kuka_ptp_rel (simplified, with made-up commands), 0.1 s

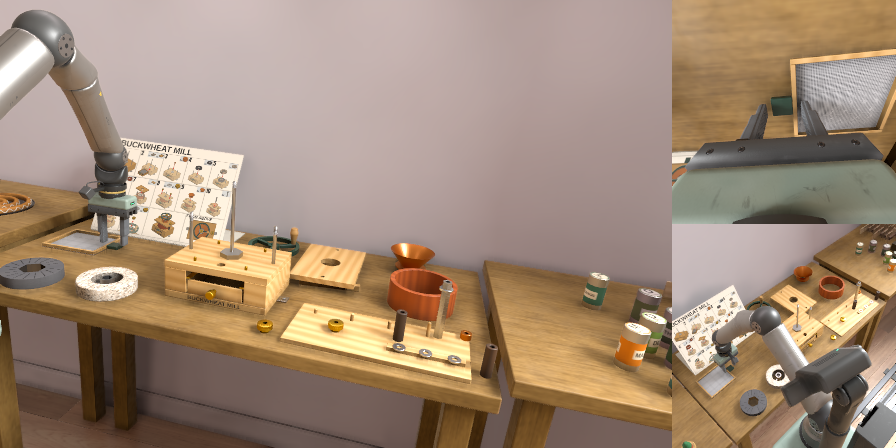R joints 6 46 12 97 -13 39 12, 586 30 26, 0 0 -100, -2 100 0, 48. Torso joints 517. Base. Camera -476 -740 499, 94 16 -30, 20 -97 10

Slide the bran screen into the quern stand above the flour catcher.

PTP_REL {A1 -0.15, A2 0.53, A3 -0.13, A4 -0.17, A5 -0.07, A6 -0.35, A7 0.09}
